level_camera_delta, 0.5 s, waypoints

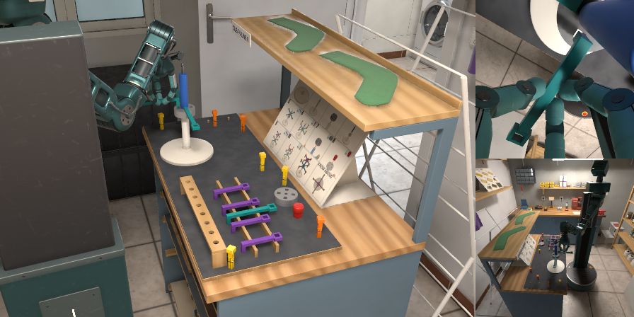R -236 615 1406, -2 100 4, 33 4 -94, 12, tips 0 -18 153, 11 6 151, -10 6 152. Base. Camera 834, 0 51 86, 100 -1 0

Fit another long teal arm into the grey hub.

R498512498502501499488t500508496i499496499m503495498 B500500500
